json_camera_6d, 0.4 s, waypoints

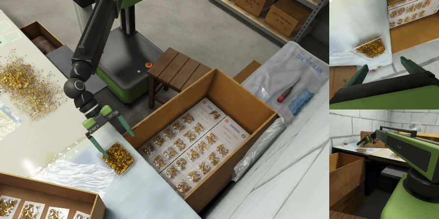R -172 130 942, 56 79 25, 74 -61 29, 110. Camera 1716, 8 -53 -85
{"arm": {"position": [-0.172, 0.130, 0.942], "rotation": [-0.383, -0.020, 0.924, 0.737, -0.609, 0.292], "gripper": 0.110}}

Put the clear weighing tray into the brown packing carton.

{"arm": {"position": [-0.193, 0.143, 0.941], "rotation": [-0.520, 0.044, 0.853, 0.667, -0.603, 0.438], "gripper": 0.110}}
